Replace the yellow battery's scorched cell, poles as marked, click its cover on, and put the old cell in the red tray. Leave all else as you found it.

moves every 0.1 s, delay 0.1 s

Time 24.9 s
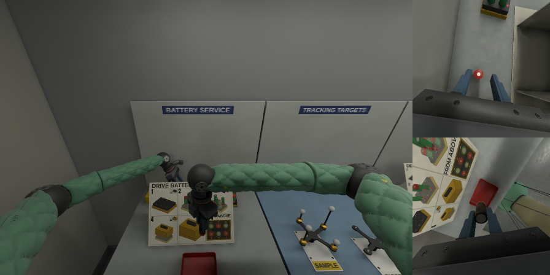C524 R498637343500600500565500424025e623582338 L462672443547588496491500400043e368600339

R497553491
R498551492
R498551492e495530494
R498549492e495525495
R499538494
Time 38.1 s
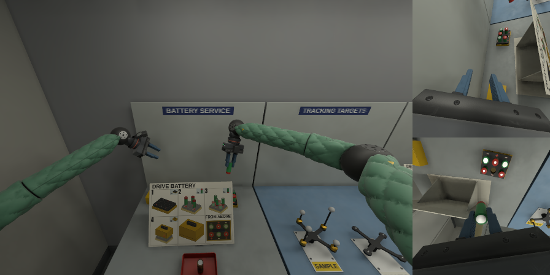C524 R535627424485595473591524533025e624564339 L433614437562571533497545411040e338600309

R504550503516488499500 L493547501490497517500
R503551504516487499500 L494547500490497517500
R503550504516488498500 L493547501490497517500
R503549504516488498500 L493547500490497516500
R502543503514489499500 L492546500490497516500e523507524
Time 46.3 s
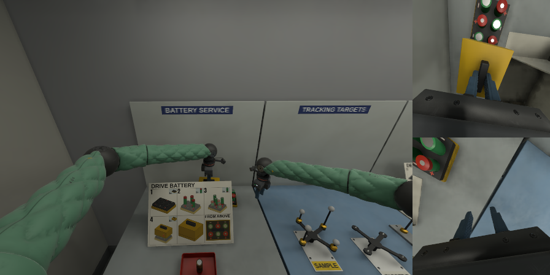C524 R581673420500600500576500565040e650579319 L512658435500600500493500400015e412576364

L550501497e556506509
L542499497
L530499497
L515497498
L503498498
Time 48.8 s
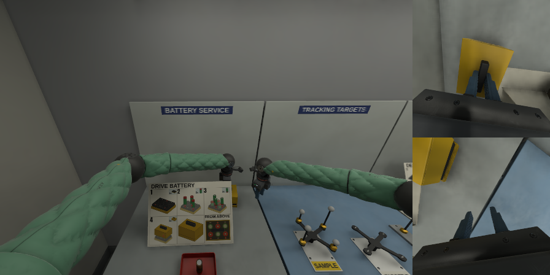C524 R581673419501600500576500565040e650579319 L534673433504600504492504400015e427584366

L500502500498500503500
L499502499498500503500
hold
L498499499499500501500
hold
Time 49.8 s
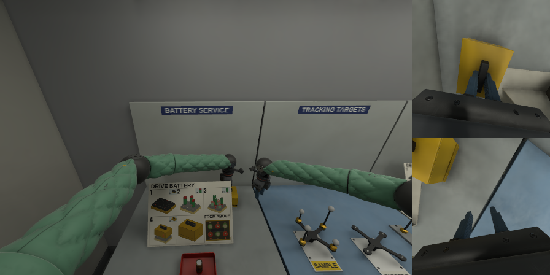C524 R581673420501600500576500565040e649579319 L534676434500600500492500400015e431586366

L498508498
L498509498
hold
hold
L498504498
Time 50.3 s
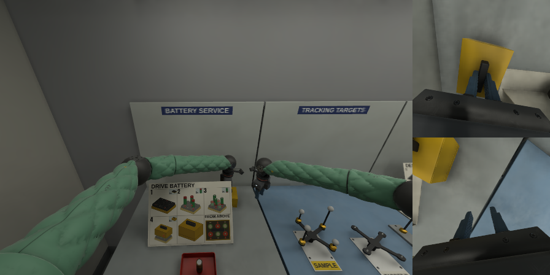C524 R581673420501600500576500565040e649579320 L534677435500600500492500400015e432587367

L498499498
L498497498
L498496498
L498495498
hold
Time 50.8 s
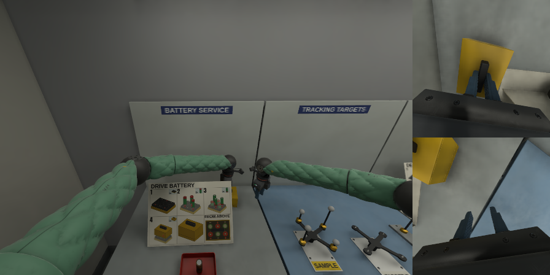C524 R581673420501600500576500565040e649579319 L534676434500600500492500400015e431586365

hold
hold
hold
hold
L500496499500500500540
L500496499500500500540
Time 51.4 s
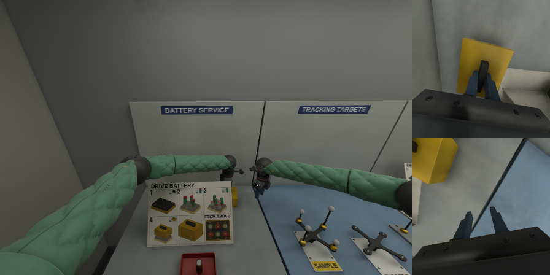C524 R581673419501600500576500565040e650579319 L534676433499600500492500400015e431586365

L499496499500500500540
L498499499500500500534
hold
hold
hold
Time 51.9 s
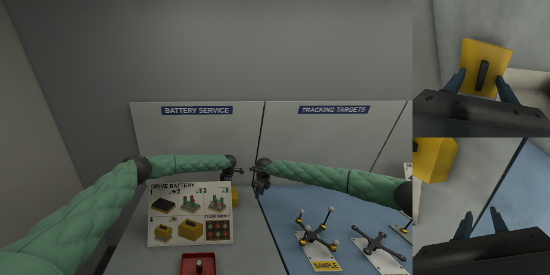C524 R581673420501600500576500565040e649579319 L534676434499600500492500400070e431586366

hold
L499497498
L499489498
L499480499e509493502
L499469499
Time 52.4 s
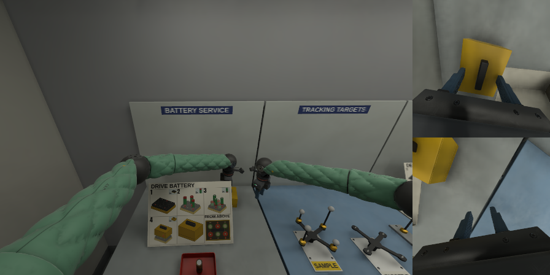C524 R581673419501600500576500565040e649579319 L534672434499600500492500400070e431584366

L499461499
L498459499
L499461499
L499469499e509490502
L499478499e509494501
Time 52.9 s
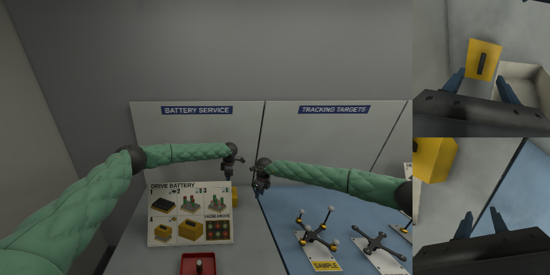C524 R581673420501600500576500565040e650579319 L534654434499600500492500400070e428574367

L499488499e510498501
Le512505501
L499498499
hold
hold
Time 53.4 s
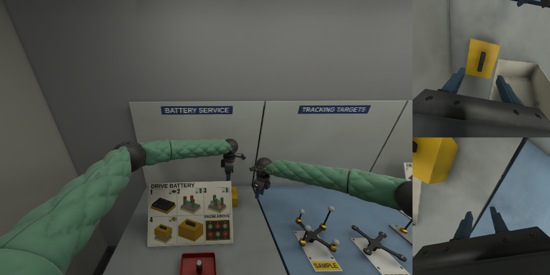C524 R581673419501600500576500565040e649579319 L534651434499600500492500400070e427572367

hold
hold
L498499498
hold
hold
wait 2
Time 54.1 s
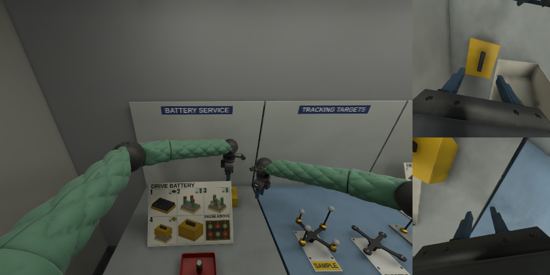C524 R581673420501600500576500565040e650579319 L534651434499600500492500400070e427572367

hold
hold
hold
hold
hold
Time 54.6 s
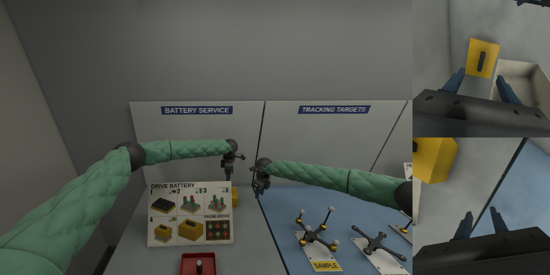C524 R581673420501600500576500565040e650579319 L534651434499600500492500400070e427572367

done
